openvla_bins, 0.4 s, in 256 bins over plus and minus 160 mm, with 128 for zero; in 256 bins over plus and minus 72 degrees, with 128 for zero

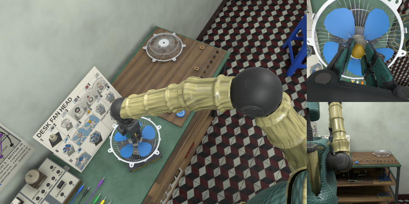R -86 145 1126, 11 51 85, 72 55 -42, 26. Base. Camera 1201, -11 -51 -85

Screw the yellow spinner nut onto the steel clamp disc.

128 128 128 128 128 128 85 128 128 128
